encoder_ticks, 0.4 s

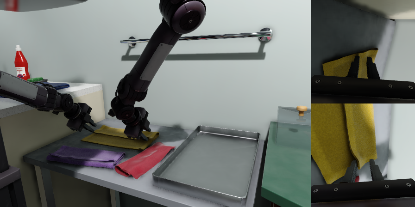R joints 54 3 -127 63 -9 -54 45, 498 0 760, 70 0 -72, 72 0 70, 30. L joints -13 -2 10 79 -8 -22 -95, 484 268 759, 70 0 -72, 72 0 70, 17. Torso joints 871. Base. Camera -257 -432 1104, 86 44 -25, 44 -90 -4
2664,2088,599,2762,1941,1437,2562,30,1897,2024,2166,2952,1955,1799,973,17,871,0,0,2048

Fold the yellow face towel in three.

2682,2134,722,2816,1797,1478,2552,30,1910,2025,2151,3019,1968,1626,985,30,871,0,0,2048
